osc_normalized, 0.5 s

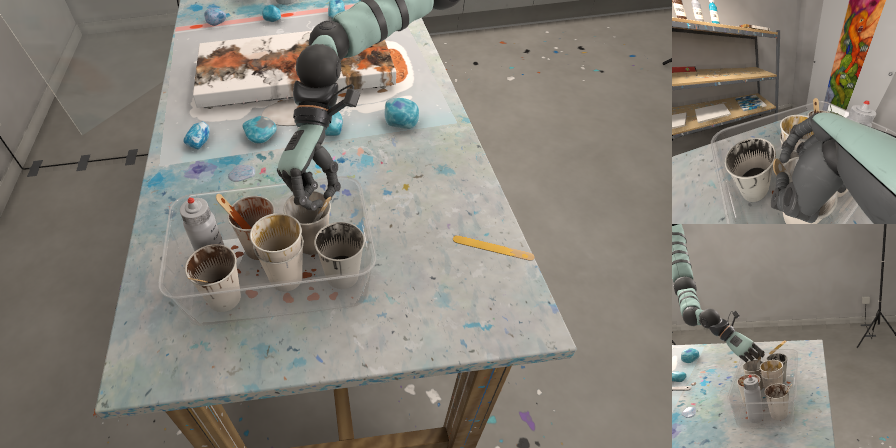R 678 -3 1007, 8 53 -84, 100 -5 6, 5, tips 15 31 109, 22 58 109, 5 45 64, -12 43 56, -28 40 52. Base. Camera 1082 447 1637, -46 -48 -75, -67 74 -6

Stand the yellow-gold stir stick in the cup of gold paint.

[-0.002, -0.009, -0.001, 0.000, 0.000, 0.000, 0.68, 0.007, -0.042, 0.002, 0.007, 0.056, 0.003, 0.000, -0.005, 0.028, -0.001, -0.013, 0.041, 0.000, -0.006, 0.016, 0.000, 0.000, 0.000]
